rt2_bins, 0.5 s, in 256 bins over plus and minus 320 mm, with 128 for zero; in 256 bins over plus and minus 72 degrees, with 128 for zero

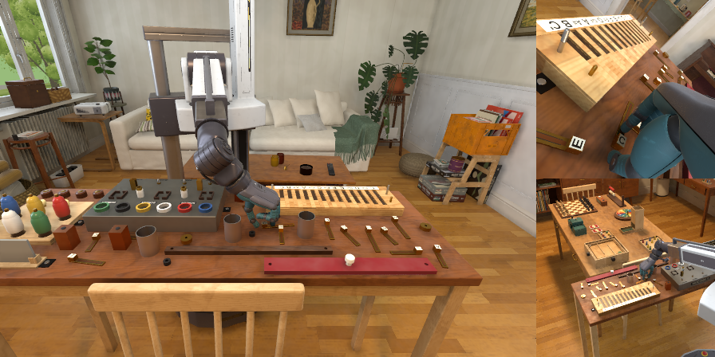R 616 47 17, 0 3 -100, 21 98 3, 12, tips 15 26 122, 15 69 123, 6 36 87, -9 32 78, -19 32 70. Base. Camera 1156 -145 426, -84 31 -44, 34 94 2

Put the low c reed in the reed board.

0 128 128 128 128 128 128 254 128 131 128 128 127 128 128 128 128 128 128 128 128 128 128 128 128 128
